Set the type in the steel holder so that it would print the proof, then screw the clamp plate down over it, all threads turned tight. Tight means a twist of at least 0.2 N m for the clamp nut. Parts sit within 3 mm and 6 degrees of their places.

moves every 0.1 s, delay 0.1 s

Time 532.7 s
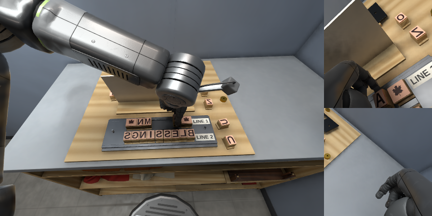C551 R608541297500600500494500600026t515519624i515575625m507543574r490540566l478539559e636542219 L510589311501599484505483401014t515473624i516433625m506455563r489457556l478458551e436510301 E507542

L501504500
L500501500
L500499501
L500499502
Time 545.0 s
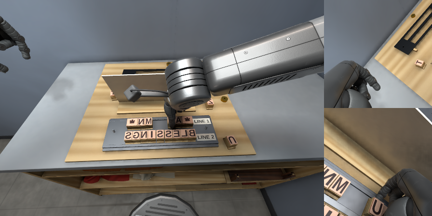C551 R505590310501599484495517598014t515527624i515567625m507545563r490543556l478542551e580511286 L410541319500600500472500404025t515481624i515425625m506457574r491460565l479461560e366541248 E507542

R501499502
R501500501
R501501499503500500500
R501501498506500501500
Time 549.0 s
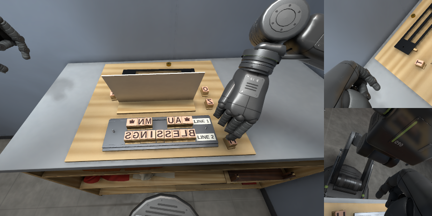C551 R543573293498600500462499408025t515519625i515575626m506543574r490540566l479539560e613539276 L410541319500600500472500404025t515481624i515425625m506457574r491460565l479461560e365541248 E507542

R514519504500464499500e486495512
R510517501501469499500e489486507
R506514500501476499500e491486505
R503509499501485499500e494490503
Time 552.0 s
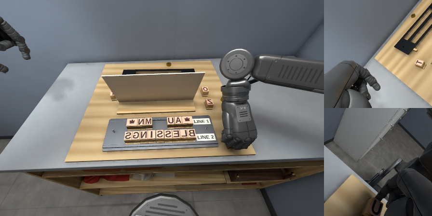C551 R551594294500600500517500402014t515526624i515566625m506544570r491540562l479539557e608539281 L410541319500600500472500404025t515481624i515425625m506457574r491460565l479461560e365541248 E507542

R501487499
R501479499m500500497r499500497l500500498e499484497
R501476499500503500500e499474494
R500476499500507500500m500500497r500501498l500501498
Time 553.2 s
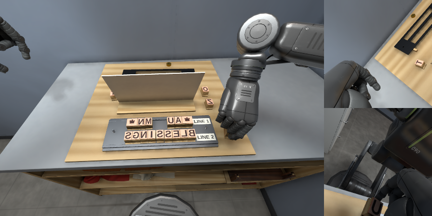C551 R544579294500600497472497404015t515526624i515566625m506545563r490542556l478541551e609529277 L410541319500600500472500404025t515481624i515425625m506457574r491460565l479461560e365541248 E507542

R488497501500520499500
R487497501499520499500
R487497501499520500500
R487498501499521500500e504496494
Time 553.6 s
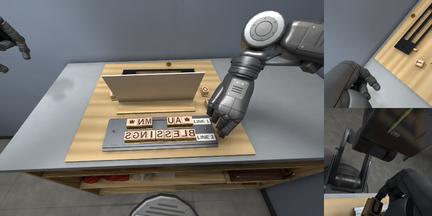C551 R539578295501600496446497416015t515526624i515566625m506545562r490543556l478542551e610528275 L410541319500600500472500404025t515481624i515425625m506457574r491460565l479461560e365541248 E507542

R488498501499520500500e502494495
R488498502499520499500
R488498502500520499500
R488498501500520499500
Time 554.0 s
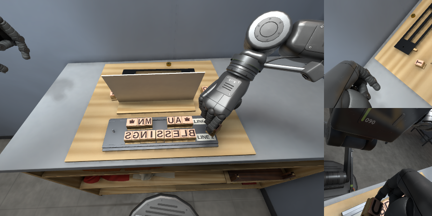C551 R532577296501600494422497438015t515526624i515566625m506545562r490543556l478542551e612526273 L410541319500600500472500404025t515481624i515425625m506457574r491460565l479461560e365541248 E507542

R488498501500520499500
R487499502499520499500e502491494
R487499502499520499500e501489494
R487499502499520499500e498489496
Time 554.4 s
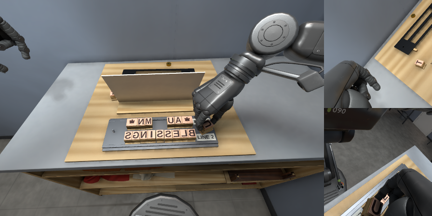C551 R528577297501600493409498460015t515526624i515566625m506545562r490543556l478542551e612524271 L410541319500600500472500404025t515481624i515425625m506457574r491460565l479461560e365541248 E507542

R488499502500520499500e498488495
R488499502500520499500
R488498502500520499500
R487499502499520499500
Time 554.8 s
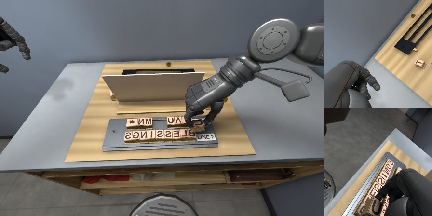C551 R522577298501600492401500487015t515526624i515566625m506545562r490543556l478542551e612519270 L410541319500600500472500404025t515481624i515425625m506457574r491460565l479461560e365541248 E507542

R487499503499520498500e489479497
R488499503499520498500e487475495
R488499502500520498500e485473494
R488499502500520498500e481472494
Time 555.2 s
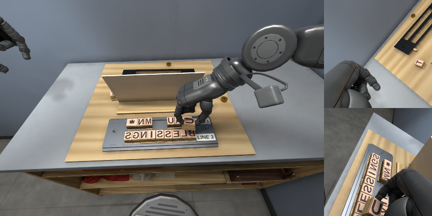C551 R516577300501600490401502516015t515526624i515566625m506545562r490543556l478542551e607511268 L410541319500600500472500404025t515481624i515425625m506457574r491460565l479461560e365541248 E507542

R488499503499520498500
R488500503499520498500
R488499503499520498500e475475496
R488499503500520498500e475479498
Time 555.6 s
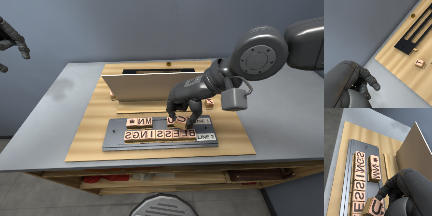C551 R511577301501599489410506543015t515526624i515566625m506545562r490543556l478542551e599499266 L410540319500600500472500404025t515481624i515425625m506457574r491460565l479461560e365541248 E507542

R487500504500520498500e473481499
R488500503499520498500e471482499
R487500504499521498500e471484499
R488500504499521498500e472487501
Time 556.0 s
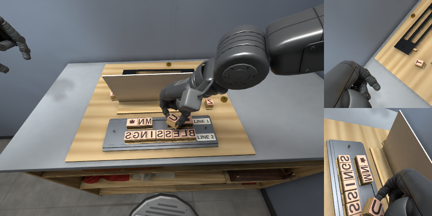C551 R506577303501599488426509567015t515526624i515566625m506545562r490543556l478542551e588492265 L410541319500600500472500404025t515481624i515425625m506457574r491460565l479461560e365541248 E507542

R488501504499520497500e474492504
R488500504499520497500e476496507
R488501505500520497500e478501511
R488501506500520498500e480504513
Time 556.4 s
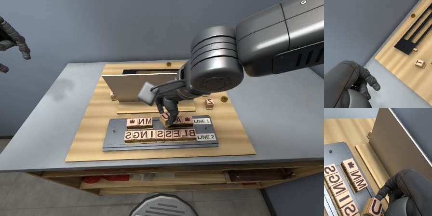C551 R500578305501599486451513586015t515526624i515566625m506545562r490543556l478542551e575488268 L410541319500600500472500404025t515481624i515425625m506457574r491460565l479461560e366541248 E507542

R489502506499520497500e480507516
R490502506499520497500e481509517
R491504506499520497500e481510517
R493505506500518498500e481511515
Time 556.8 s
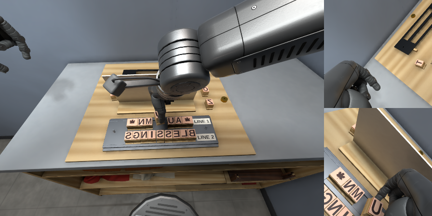C551 R495579308501599485478515596015t515526624i515566625m506545562r490543556l478542551e568492274 L411541319500600500472500404025t515481624i515425625m506457574r491460565l479461560e366541248 E507542

R496507505500513498500
R499509503500508499500
R501507501
R501502500500501500500
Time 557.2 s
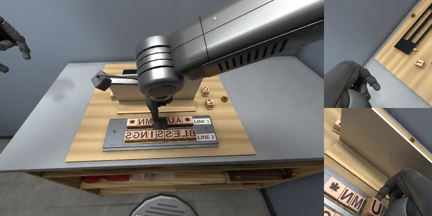C551 R493582309501599484495516599015t515526624i515566625m506545562r490543556l478542551e563494277 L411541319500600500472500404025t515481624i515425625m506457574r491460565l479461560e366541248 E507542

hold
hold
R502505499
R502511500
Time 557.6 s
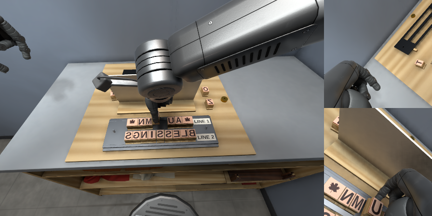C551 R493583310501599484496516599015t515526624i515566625m506545562r490543556l478542551e563494277 L411541319500600500472500404025t515481624i515425625m506457574r491460565l479461560e366541248 E507542

R502515500
R500514499e497510510
R499510498e499512511
R499506499e500511509
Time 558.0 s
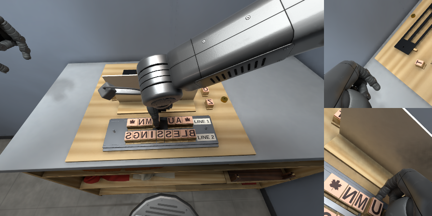C551 R493589310501599484496516599015t515526624i515566625m506545562r490543556l478542551e562497280 L411541319500600500472500404025t515481624i515425625m506457574r491460565l479461560e366541248 E507542

R499503500
R499501501
R499500501
R499499502
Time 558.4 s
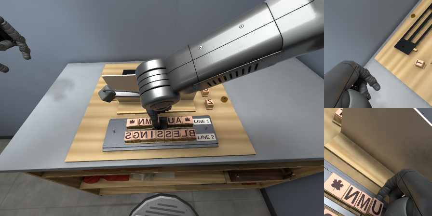C551 R492590310501599484496516599015t515526624i515566625m506545562r490543556l478542551e562500282 L410541319500600500472500404025t515481624i515425625m506457574r491460565l479461560e365541248 E507542

hold
R500499501
R500500500503500500500
R500501498505500501500
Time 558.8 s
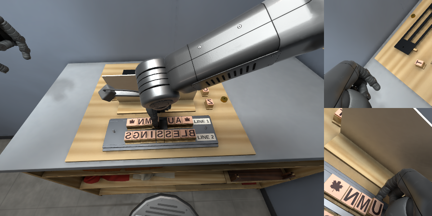C551 R492590311501599484496516599015t514525624i515565625m506545562r490543556l478542551e562500283 L410541319500600500472500404025t515481624i515425625m506457574r491460565l479461560e365541248 E507542

R500501497506500501500i501491498
R500501497506500500500t501509498i501493498e497501501
R500501496506500500500t500503500i500498500
R500501495506499500500t500499500i501500500
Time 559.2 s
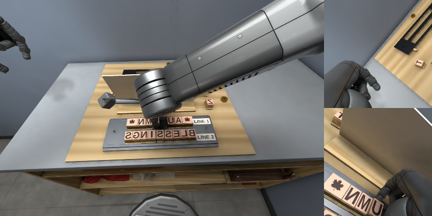C551 R492591310501600493496507600016t514525624i515566625m506545562r490543556l478542551e561499282 L410541319500600500472500404025t515481624i515425625m506457574r491460565l479461560e366541248 E507542

R501499497504499500500t500498500i501500500
R501499499502500500500t500498500i500501500
Rt501498500i500502500
Rt501497500i500503500
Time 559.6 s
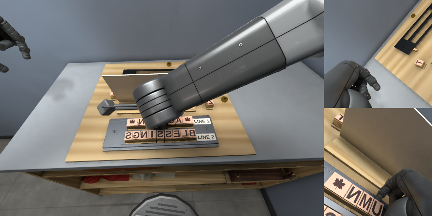C551 R492591310501600497496503600019t514523624i515567625m506545562r490543556l478542551e560498281 L410541319500600500472500404025t515481624i515425625m506457574r491460565l479461560e366541248 E507542

Ri500504500m500499502r500499502l500499501
Rt500499500i500504500m500499505r500499504l500498504
Rm500499506l500499503
Rm500499505r500500503l500500503
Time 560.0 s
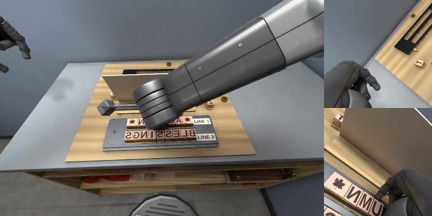C551 R492591310501600497496503600023t515520624i515572625m506544567r490542559l478540554e560498281 L411541319500600500472500404025t515481624i515425625m506457574r491460565l479461560e366541248 E507542

R501494499m500499504l501500502 L505499502500502500500t500498500i500501500
R501485499m500500504r500500503l500500502 L512499507500505500500t500494499i500506499m500500499l500500499
R507477496t501498500i500502500m500500503 L522499515500510500500t500498500i500502500m500499500l501500500
R519473489m500500503l500500502 L532499523500516500500t500498500i500502500
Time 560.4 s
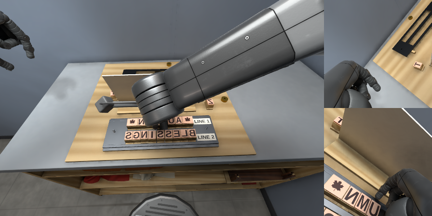C551 R493588310501600497496503600023t515520624i515573625m506543572r490542562l478541556e561497281 L414541321500600500467500405020t515478624i515428625m506457573r491460565l479461559e366539250 E507542

R531472483t500499500r500500502 L540499529500520500500t501494499i501506499m500500499r499499499l500500499
R541473480e549494480 L544499532501522500500t500501500i500501500m500500501r499500501l500500501
R546474480r500500502l500500501e556500478 L544505531501522500500l500500501
R549476482500500500500r500499501e556502472 L541516529501522500500i499497501r500500501
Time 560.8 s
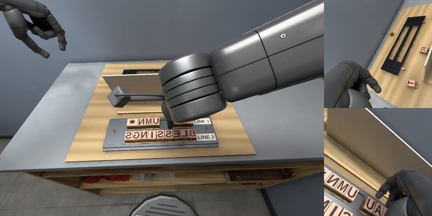C551 R508575302500600497495503600025t515519624i515575625m506543574r490542564l478540558e582493271 L431542335500600499439499421019t515477624i516430625m506457574r490460566l479461560e373530264 E507542

R549478484r500499501e555503465 L534528525500522499500
R550478486501499500500r500499501l501499501e556508461 L527539520500523499500e512505521
R551479489e558522464 L520546514501522499500
R552480493e557533466 L514550509501522500500
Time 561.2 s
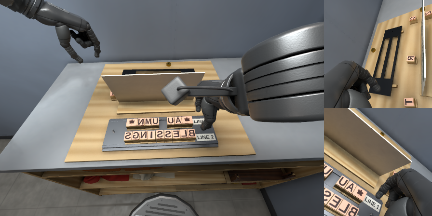C551 R526568297500600499495501600025t515519624i515575625m506543574r490540566l478540559e599495260 L442554344500600499419499441021t515478624i515428626m506456574r490460566l479461560e377530272 E507542

R554481496l500499501 L510552506501522500500
R554481499e545540464 L507550504500521500500
R553481500e539542466 L503542501500518500500
R553483502500500499500 L501531499501513500500
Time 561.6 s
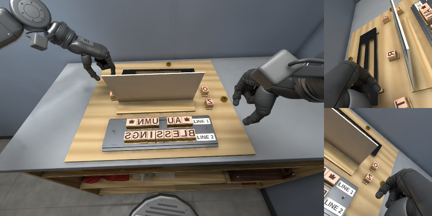C551 R548560297500600498494501600025t515519624i515575625m506543574r490540566l478539560e621510245 L446575346500600499405499468021t515478624i515428626m506456574r490460566l479461560e379537278 E507542

R554482503 L500519499501509500500
R554483504501500499500 L500507499
R553483504
R554483504
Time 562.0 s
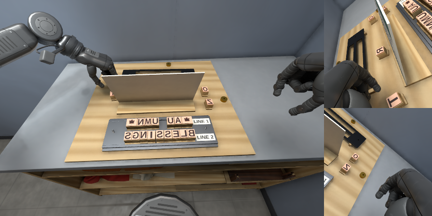C551 R570553299500600499494501600025t515519624i515575625m506543574r490540566l478539560e632526232 L446583347500600500402500479021t515478624i515428626m506456574r490460566l479461560e380540280 E507542

R554483502 L500499499
R553483500501499500500
R551483497
R549483494
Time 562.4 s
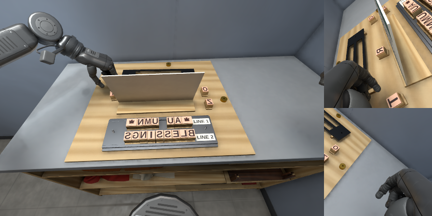C551 R592546300499600500494500600025t515519624i515575625m506543574r490540566l478539560e636536223 L446583347500600500402500478021t515478624i515428626m506456574r490460566l479461560e380540280 E507542

R541485493
R531488493
R518493494
R507496497
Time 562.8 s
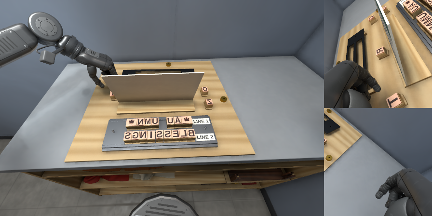C551 R608541297499600500493500600025t515519624i515575625m506543574r490540566l478539560e637541218 L446583347500600500402500478021t515478624i515428626m506456574r490460566l479461560e380540280 E507542

hold
hold
R499499499
hold
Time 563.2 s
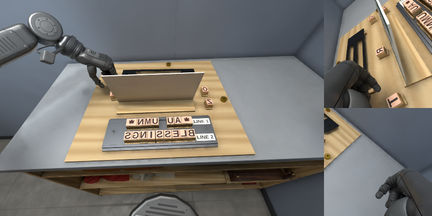C551 R609541297500600500494500600025t515519624i515575625m506543574r490540566l478539560e637541218 L446583347500600500402500478021t515478624i515428626m506456574r490460566l479461560e380540280 E507542

hold
R499499499 L499499499
R498499499
hold
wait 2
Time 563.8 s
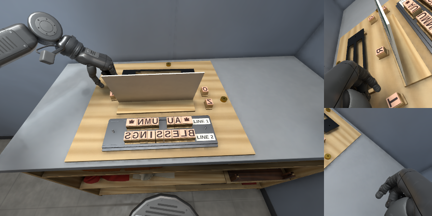C551 R608541297500600500494500600025t515519624i515575625m506543574r490540566l478539560e637541218 L445583347500600500402500478021t515478624i515428626m506456574r490460566l479461560e380540280 E507542

L501507497
L502515495
L502520495
L502518496
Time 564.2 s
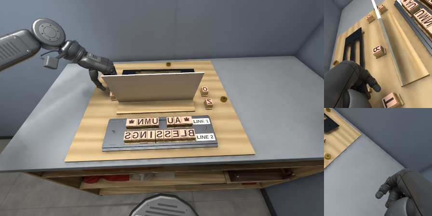C551 R608541297500600500494500600025t515519624i515575625m506543574r490540566l478539560e637541218 L446587346500600500402500478021t515478624i515428626m506456574r490460566l479461560e379542280 E507542

L501515497
L500511498t500497500i500504500e499501499
L499507499i500504499l500500499e500499500
L499503500t501492499i501509498m500500498r500500498l500500498
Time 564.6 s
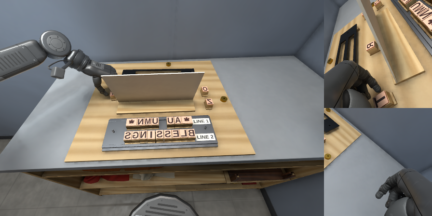C551 R608541297500600500494500600025t515519624i515575625m506543574r490540566l478539560e637541218 L447593345500600500402500478019t515477624i515430626m506456574r490460566l479461560e379543279 E507542

Lt501500500i500501500m499500500r500499500l500500499
Lt500497500i500503500m500500499r500500499
L500499499t500494499i501507499m500500497r500500498l500500498
Lt500490498i501511497r500500497l501500497
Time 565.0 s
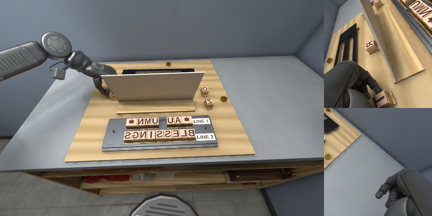C551 R608541297500600500494500600025t515519624i515575625m506543574r490540566l478539560e637541218 L446593345500600500402500478013t516473624i516434625m506457573r490460565l478461559e379543279 E507542

Lt501491498m500500497r500500497
Lt501490498i501509498m500500497r500500497l501499498
Lm500500497r500500497l501499498
Lm500500497l500499498
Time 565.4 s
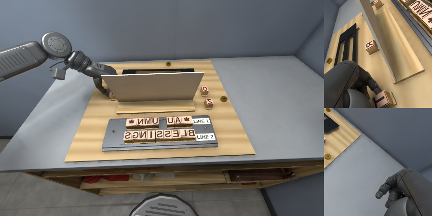C551 R608541297500600500494500600025t515519624i515575625m506543574r490540566l478539560e637541218 L447593345500600500402500478010t515471624i516437625m506456568r490460561l479460555e379543279 E507542

Li501510497m500500497r500499497l500500498
L500498499
L500495499m500500497r500499497l500499498
L499488499
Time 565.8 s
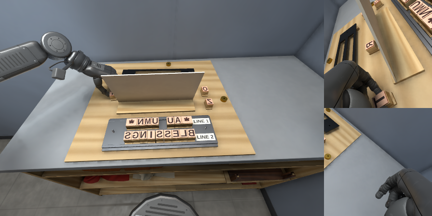C551 R608541297500600500494500600025t515519624i515575625m506543574r490540566l478539560e637541218 L447593345500600500402500478010t515471624i515437625m506456565r490459558l479460553e379543279 E507542

L499481499
L498473498500501500500m500499499r499499499l500499499
L495469495500503500500
L486471487500505500500
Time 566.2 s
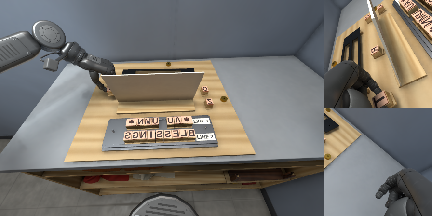C551 R608541297500600500494500600025t515519624i515575625m506543574r490540566l478539560e637541218 L446583344500600500402500480010t515471624i515437625m506456563r490458556l478458551e379541279 E507542

L477479478500507500500
L475491471500509500500e483502475
L477503469500509499500e484504475
L485512478499507500500
